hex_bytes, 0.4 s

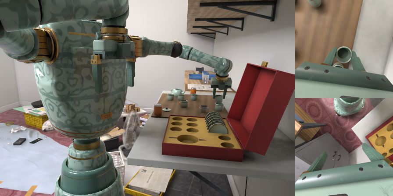R -88 102 592, 0 100 0, 63 0 78, 110. L 433 282 1256, 8 92 38, 98 -1 -18, 46. Base. Camera 362, 0 23 97, 100 -1 0

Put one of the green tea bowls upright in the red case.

8008008008008008000004F668D5677C88687DFAFE800800800
